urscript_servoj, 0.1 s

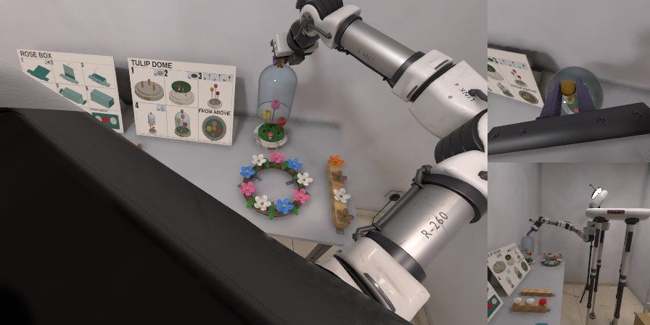R joints 27 106 -81 92 -88 56 21, 828 311 331, 44 53 -72, 77 -64 0, 23. Torso joints 650. Base. Head 34 52. Camera 233 43 635, 51 35 -78, 56 -83 0
servoj([0.4658, 1.8482, -1.4183, 1.6092, -1.5406, 0.9859, 0.3681])
rq_move(201)
set_torso([0.650])
set_base([0.000, 0.000, 0.0000])
set_head([0.5991, 0.9007])

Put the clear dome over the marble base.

servoj([0.4768, 1.8060, -1.4711, 1.6545, -1.6027, 0.9336, 0.4036])
rq_move(215)
